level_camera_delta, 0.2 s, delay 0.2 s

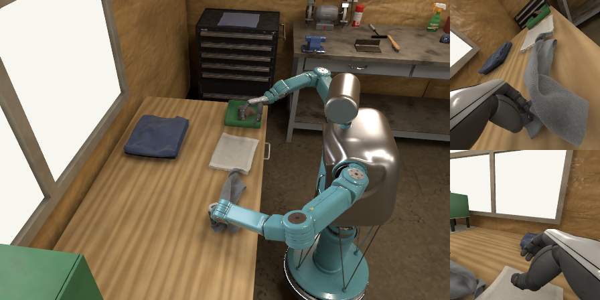R 122 946 1364, -30 73 -61, -95 -25 18, 39, tips 15 20 124, 21 74 125, 4 74 125. L -26 1139 896, 0 100 0, 41 0 -91, 0, tips 15 -41 122, 20 -58 124, 4 -55 124. Base. Camera 1979, 0 64 77, 100 -1 0

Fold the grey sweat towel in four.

R500500500500500500499t500500500i500500500m500500500 L496500498499500499499t505469483i500525488m500511495
